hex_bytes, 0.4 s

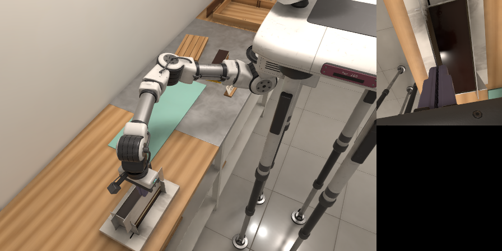R -161 829 466, 0 100 0, -88 0 47, 2. Base. Camera 984, -2 74 67, 100 2 0

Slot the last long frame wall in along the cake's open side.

7FF81786E81F802801FFF800800800
